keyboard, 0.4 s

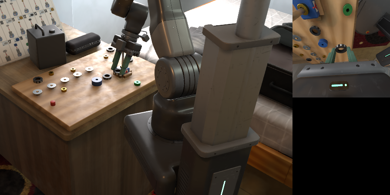R -66 682 1207, -28 91 -31, 74 0 -68, 36. Base. Camera 797, 3 55 83, 100 -6 0

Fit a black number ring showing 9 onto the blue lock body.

> a1 r57 w3 q26 x10
